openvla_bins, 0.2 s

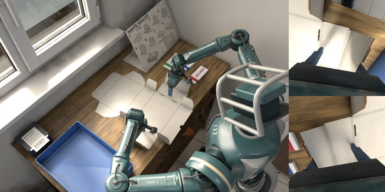R 168 -42 1467, -2 61 79, -56 65 -52, 85. L -33 202 1290, 2 56 83, -55 70 -45, 84. Base. Camera 1185, 0 -59 -81

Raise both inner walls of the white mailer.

125 134 128 128 128 128 198 131 126 134 128 128 128 195 128 128 128
